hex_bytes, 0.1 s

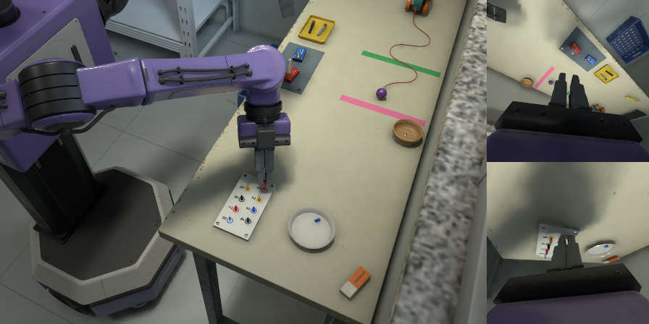R 39 702 479, 3 88 -47, 100 0 8, 5. L 89 524 774, 26 97 3, -8 -1 100, 11. Camera 740, 0 81 59, 100 0 0

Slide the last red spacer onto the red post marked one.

80C801817800800800F1A800800800800800800E10
